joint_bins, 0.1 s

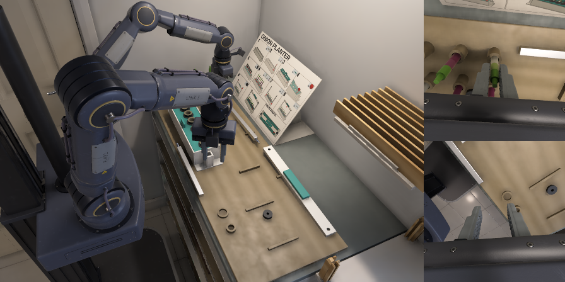R joints -16 11 -1 111 -21 65 -34, 382 -179 213, -1 0 -100, 86 -51 0, 38. L joints 10 52 7 59 -27 69 4, 616 293 93, 0 -1 -100, 1 -100 1, 14. Torso joints 582. Base. Camera 144 -745 854, 28 67 -69, 93 -38 0

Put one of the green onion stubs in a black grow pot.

128 128 128 128 128 128 128 88 127 128 127 129 127 127 129 25 128 128 128 128
